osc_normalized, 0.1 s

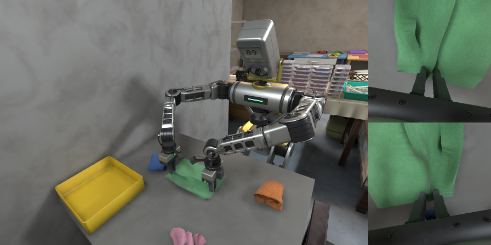R 506 -227 14, 0 0 -100, 99 15 0, 16. L 473 -4 13, 1 0 -100, -99 -15 -1, 15. Base. Camera 943 330 637, -63 -63 -45, -68 73 -8

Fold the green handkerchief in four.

[-0.003, -0.004, 0.000, 0.000, 0.000, 0.000, 0.76, 0.000, 0.000, 0.000, -0.007, 0.008, 0.000, 0.78, 0.000, 0.000, 0.000]
